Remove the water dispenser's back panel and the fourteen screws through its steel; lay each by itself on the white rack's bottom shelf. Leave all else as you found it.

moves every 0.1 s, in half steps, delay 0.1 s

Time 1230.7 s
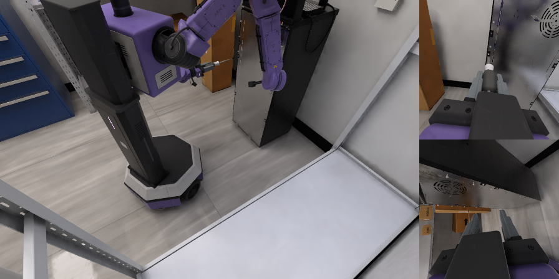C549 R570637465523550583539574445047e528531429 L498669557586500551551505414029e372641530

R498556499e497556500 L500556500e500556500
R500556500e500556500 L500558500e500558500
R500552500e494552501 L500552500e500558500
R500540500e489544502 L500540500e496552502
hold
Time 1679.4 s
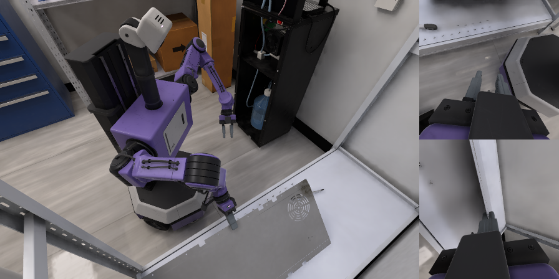C549 R521731321538564433531423444002e492616323 L521723447503576436400500494033e476628532

R512604484464496479500e538660564
R517604473464498479500e518666540
R521604464465498480500e500668520
R522604459465498480500e482670504
R520602458467498484500e466668500
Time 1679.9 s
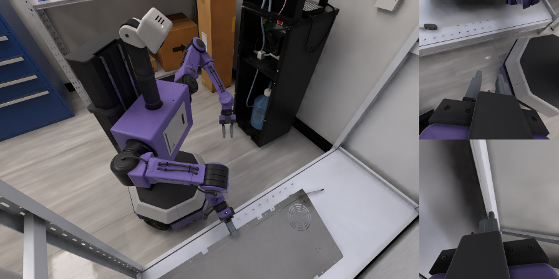C549 R524752317546540421519408465002e500647336 L521723447503576436400500494033e476628532

R514592463470500483500
R508576471475500487500
R503550482483500490500
hold
hold
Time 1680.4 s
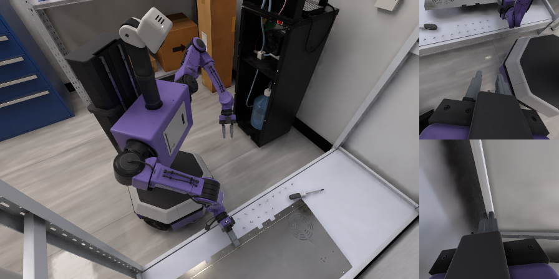C549 R527769312550521416510402482002e492675339 L521723447503576436400500494033e476628532

hold
hold
hold
R501500496498500499540
R501500496498500499540
R500500497498500499533
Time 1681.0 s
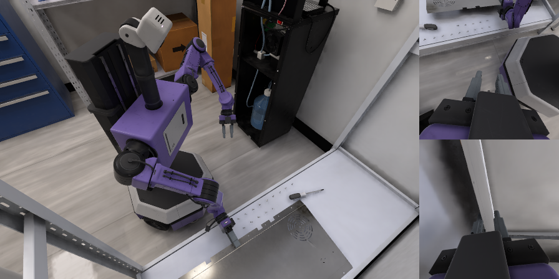C549 R527770311550520416510402482038e491677339 L521723447503576436400500495033e476628532

hold
R500496500
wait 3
R500502500506500505500
R501510498517500510500
R504518498526500516500
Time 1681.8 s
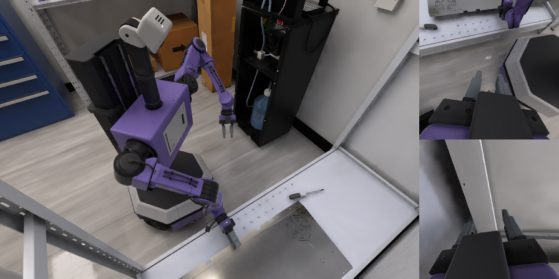C549 R527770311550520416510402482057e491677339 L521723447503576436400500495033e476628532

R504522498532502518500
R504524498535502520500
R506524499535500520500
R506522499535500520500e509458457
R504520498535500520500
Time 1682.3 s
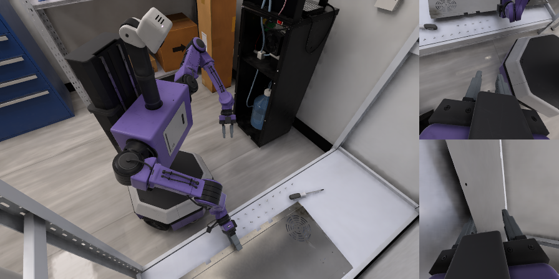C549 R527775311546543422521410463057e494670334 L521723447503576436400500495033e476628532

R504518498536500521500
R501516498536500521500
R501514498536498521500
R501514498535500520500
R499512502535500520500
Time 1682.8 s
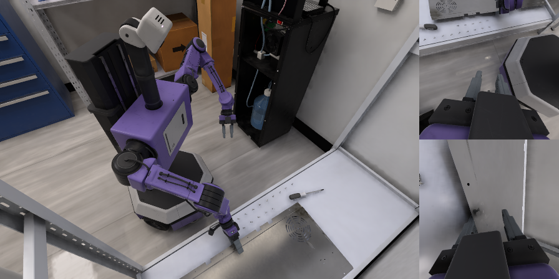C549 R528779310537568437534427441057e495662325 L521723447503576436400500495033e476628532

R498512506535500520500
R495510511536498521500
R493510513536498521500
R490500520533500519500
R487484525527500514500
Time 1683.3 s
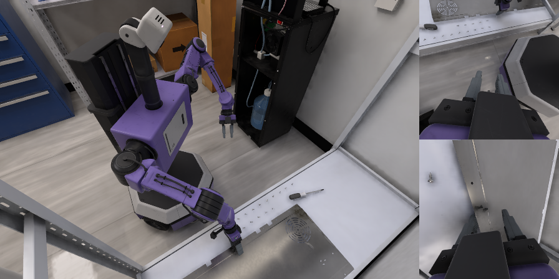C549 R527782312526586455543448426057e494656318 L521723447503576436400500495033e476628532

R485464528519500511500e496454475
R485444524
R489424519
R489412519
R488402521
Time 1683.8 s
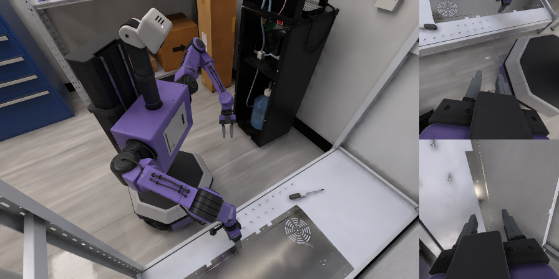C549 R525773316521591464546459421056e493646313 L521723447503576436400500495033e476628532

R485390524e487400493
R483382527e480394493
R482376529e474392496
R481374530
R481374530
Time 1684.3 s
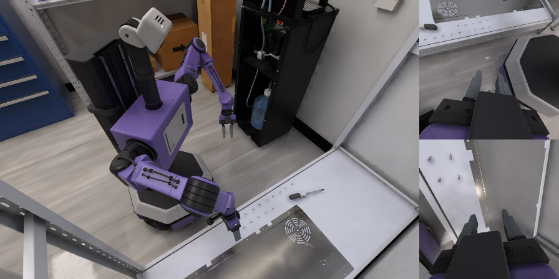C549 R522750321521591465546459421056e490627311 L521723447503576436400500495033e476628532

R483394527
R488432516
hold
hold
hold
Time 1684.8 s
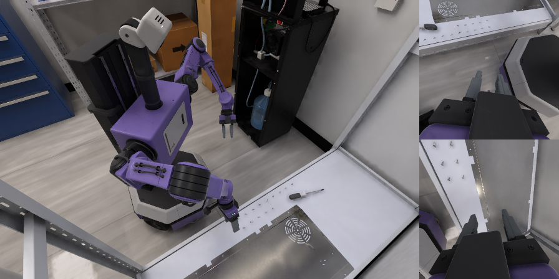C549 R519734325521591465546459421056e485610313 L521723447503576436400500495033e476628532

hold
hold
hold
hold
hold
